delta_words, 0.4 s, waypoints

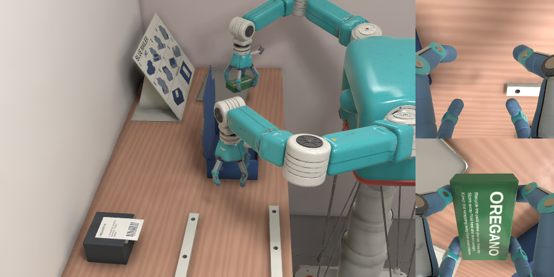R 87 914 1640, -1 100 0, -22 0 -98, 77, tips 0 -45 123, 44 0 123, 0 45 123, -44 0 123. L 30 914 1110, 0 100 1, 62 1 -79, 80, tips 0 47 123, 46 0 123, 0 -46 123, -46 0 123. Base. Camera 1928, -2 58 82, 100 4 0

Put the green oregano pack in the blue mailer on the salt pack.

R left 19 down 5 near 142 tipnear 1 cw 23 close 15t500508499i487496499m499488499r514496498 L right 0 close 1t500500500i500500500m500499500r500500500 B500500500
